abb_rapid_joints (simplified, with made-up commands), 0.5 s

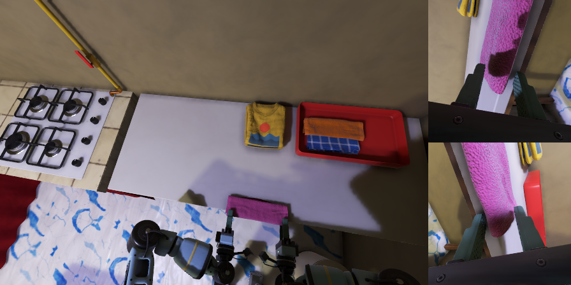R joints 89 33 -117 126 -28 -100 21, 456 -129 14, 96 0 -28, 28 -2 96, 38. L joints 91 25 -119 121 -23 -103 22, 460 87 11, 96 -1 -28, -28 1 -96, 38. Torso joints 385. Base. Camera 455 60 898, 34 15 -93, 14 -98 -11
T_ROB_R: MoveAbsJ [88.9,33.5,-117.4,125.6,-27.6,-99.7,21.2], v10, fine, tool0;
T_ROB_R: g_MoveTo 38.3;
T_ROB_L: MoveAbsJ [90.9,24.9,-118.8,121.3,-22.8,-102.8,21.9], v10, fine, tool0;
T_ROB_L: g_MoveTo 38.0;
Set_torso [385.5];
Set_base [0.0,0.0,0.0];

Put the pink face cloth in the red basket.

T_ROB_R: MoveAbsJ [88.9,33.3,-117.2,125.8,-27.5,-100.3,20.8], v10, fine, tool0;
T_ROB_R: g_MoveTo 26.1;
T_ROB_L: MoveAbsJ [89.9,25.7,-117.1,121.9,-23.5,-102.3,20.6], v20, fine, tool0;
T_ROB_L: g_MoveTo 25.9;
